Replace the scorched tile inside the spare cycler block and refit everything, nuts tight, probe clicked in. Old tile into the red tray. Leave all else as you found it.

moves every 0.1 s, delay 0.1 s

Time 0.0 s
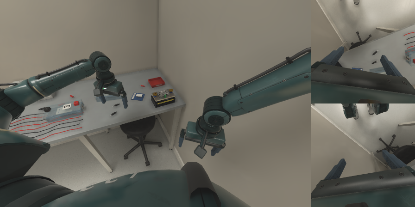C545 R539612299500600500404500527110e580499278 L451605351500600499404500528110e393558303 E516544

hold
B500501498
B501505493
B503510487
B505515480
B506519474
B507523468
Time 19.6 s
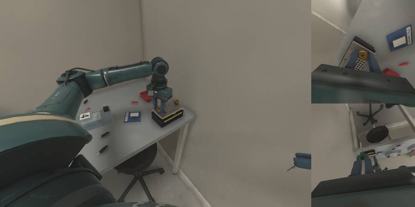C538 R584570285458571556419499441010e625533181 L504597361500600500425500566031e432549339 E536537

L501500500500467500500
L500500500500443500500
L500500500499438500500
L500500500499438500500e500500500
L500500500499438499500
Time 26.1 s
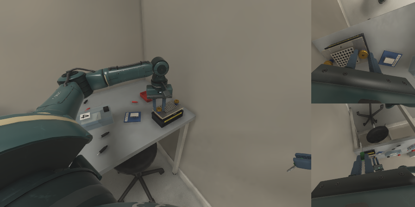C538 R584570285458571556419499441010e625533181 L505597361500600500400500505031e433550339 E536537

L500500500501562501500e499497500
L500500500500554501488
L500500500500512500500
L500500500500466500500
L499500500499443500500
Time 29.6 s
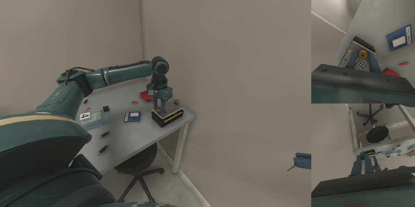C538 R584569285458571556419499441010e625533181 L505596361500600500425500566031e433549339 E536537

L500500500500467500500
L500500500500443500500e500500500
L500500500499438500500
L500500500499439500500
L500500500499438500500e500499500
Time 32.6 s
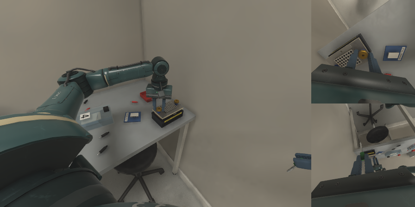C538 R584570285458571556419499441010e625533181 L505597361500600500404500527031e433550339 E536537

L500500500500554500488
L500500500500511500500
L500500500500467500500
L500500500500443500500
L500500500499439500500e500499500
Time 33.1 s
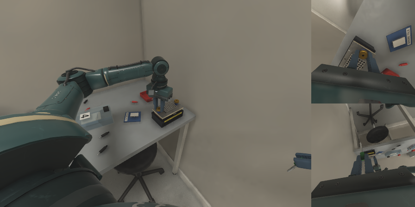C538 R584570285458571556419499441010e625533181 L505596361500600500412500547025e433549339 E536537

L500500500499438500500
L500500500499439500500
L500500500500438500500
L500500500500442500500
L500500500500463500500
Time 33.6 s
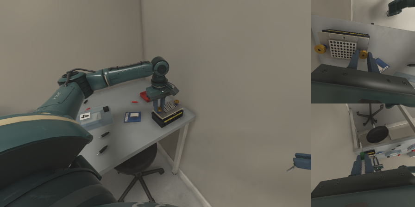C538 R584570285458571556419499441010e625533181 L505597361500600500419500441025e433550339 E536537

hold
hold
L500500500500500500500
L500500500500504500510
L500500500500525500506e499497500
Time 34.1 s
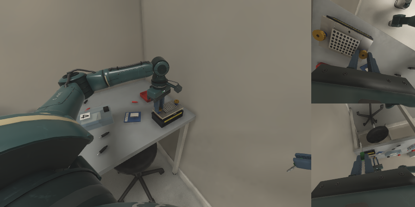C538 R584570285458571556419499441010e625533181 L505597361500600500433500425025e433551339 E536537

L500500500500547500500
L500500501500558500500
L500500501500561500500
L500500500501562500500e499496500
L500500500501562500500
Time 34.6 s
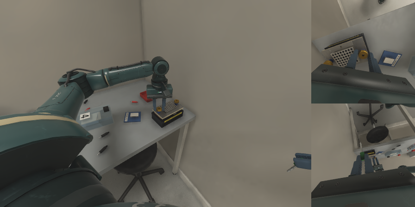C538 R584570285458571556419499441010e625533181 L505597361500600500400500505031e433550339 E536537

L500499500501562500500
L500500500500553500489
L500500500500512500500
L499500500500467500500
L499500500499443500500e500499500
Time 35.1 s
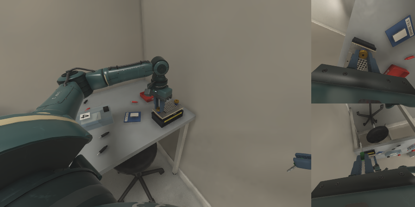C538 R584570285458571556419499441010e624533181 L505596361500600500424500565025e433550339 E536537

L499500500499439500494
L499500500499439500500
L500500500499439500500
L500500500499439500500e499498500
L500500500499447500510
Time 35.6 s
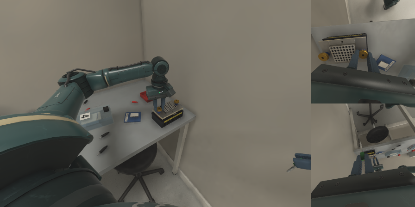C538 R584570285458571556419499441010e625533181 L505597361500600500408500460024e433550339 E536537

L500500500500488500507
L500500499500533500500
L500500499500557500500
L500500500500561500500
L500501501501562500500e499497500
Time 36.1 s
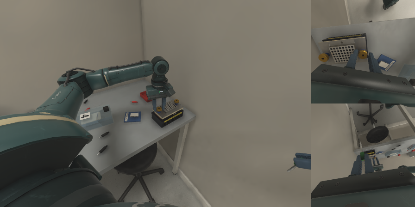C538 R584570285458571556419499441010e625533181 L505596361500600500401500483031e433550339 E536537

L500500500501562500500
L500500500501561500500
L500500500500553500488
L500500500500512500500
L500500500500467500500
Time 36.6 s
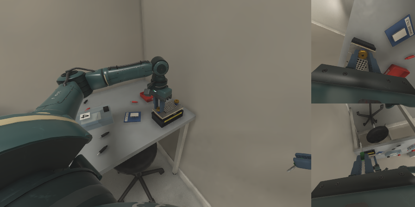C538 R584570285458571556419499441010e625533181 L505596361500600500433501574026e432549339 E536537

L499500500499443500500e500499500
L500500500499439500500
L500500500499439500494
L500500500499438500500e499498500
L500500500499439500500
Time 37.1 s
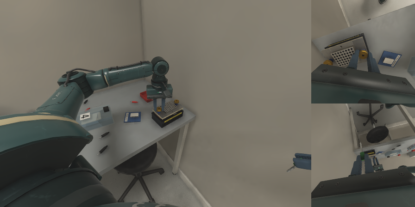C538 R584570285458571556419499441010e625533181 L505597361500600500402500482025e433550339 E536537

L500500500500447500510
L500500500500488500506
L500500500500533500500
L500500500500557500500
L500500500501562500500
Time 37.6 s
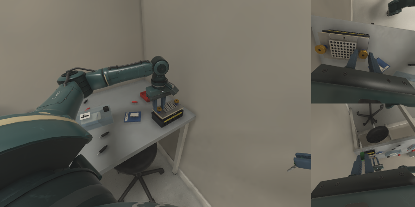C538 R584570285458571556419499441010e625533181 L505596361500600500408500462031e433550339 E536537

L500500500501561500500e499496500
L500500500501561500500
L500500500501562500500
L500500500500554500488
L500500500500511501500
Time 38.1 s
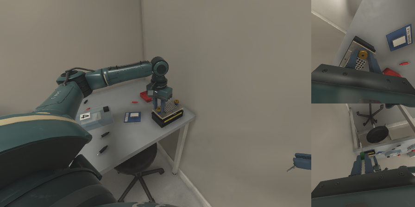C538 R584570285458571556419499441010e625533181 L505597361501600500425500566031e432549339 E536537

L500500500500467500500
L500500500500444500500e499498500
L500500500499439500500
L500500500499438500500
L500500500499438500500
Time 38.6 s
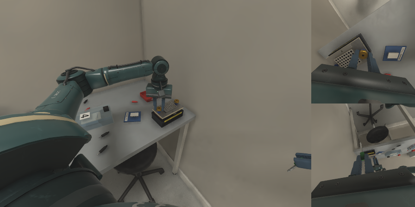C538 R584569285458571556419499441010e625533181 L505596361500600500400500504025e433549339 E536537

L500500500499439500500
L500500500499447500510
L500500500500487500506e500498500
L500500500501533500500
L500500500501557500500
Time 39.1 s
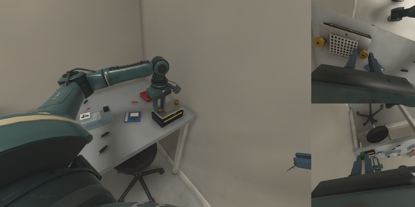C538 R584570285458571556419499441010e625533181 L505596361500600500418500443031e433550339 E536537

L500501500500562500500
L500500501500562500500e499497500
L500500500501562500500
L500499500501561500500
L500500500500554500488
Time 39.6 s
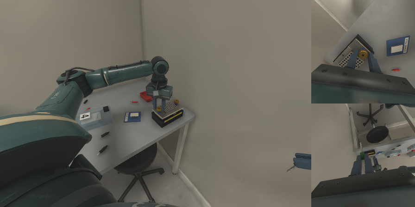C538 R584570285458571556419499441010e625533181 L505596361500600500413500549031e432549339 E536537

L500500500500511500500
L500500500500466500500e500499500
L499500500499443500500
L499500500499439500500
L500500500499438500500
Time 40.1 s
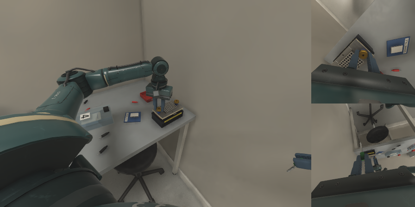C538 R584570285458571556419499441010e625533181 L505597361501600500404501526025e432550339 E536537

L500500500499438500500e500500500
L500500500499439500500
L500500500499447500510
L500500500500488500506
L500500500500533500500e499497500
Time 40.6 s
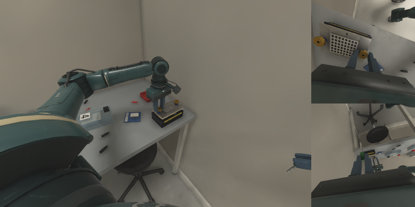C538 R584570285458571556419499441010e625533181 L505596361500600500426500433032e433550339 E536537

L500500500501556500500
L500500500501561500500
L500500500501562500500
L500500500500561501500
L500500500501562501500e499497500
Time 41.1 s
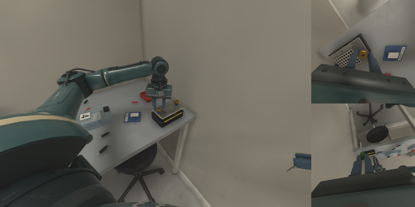C538 R584570285458571556419499441010e625533181 L505596361501600500404500528031e432550339 E536537

L500500500501553500488
L500500500500512500500
L500500500499467500500
L500500500499443500500
L500500500499438500500e500500500
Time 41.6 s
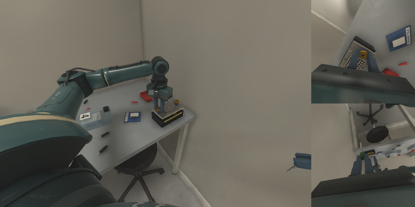C538 R584570285458571556419499441010e624533181 L505596361500600500412500547025e433550339 E536537

L500500500499438500500
L500500500500438500500
L500500501500439499500e500500500
L500500501500442499500
L500500500500463500500
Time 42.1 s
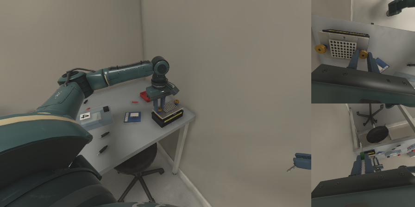C538 R584570285458571556419499441010e625533181 L505596361500600500419500442025e433550339 E536537

L500500500500485500500
hold
hold
L500500500500525500510
L500500501500550500506e499497500
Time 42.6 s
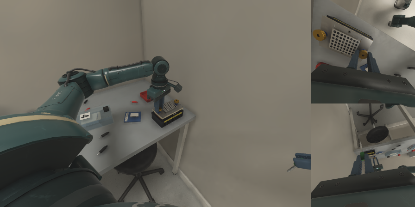C538 R584570285458571556419499441010e625533181 L505596361500600500432500427025e433550339 E536537

L500500500501561500500
L500500500501562500500
L500500500500562500500
L500500500500562500500
L500500500501562500500e499496500
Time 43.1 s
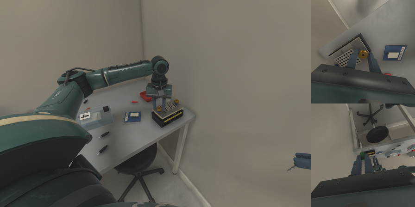C538 R584570285458571556419499441010e625533181 L505596361500600500404500528031e433549339 E536537

L500500500501553500488
L500500500500511500500
L500500500500466500500
L499500500499444500500
L499500500499439500500
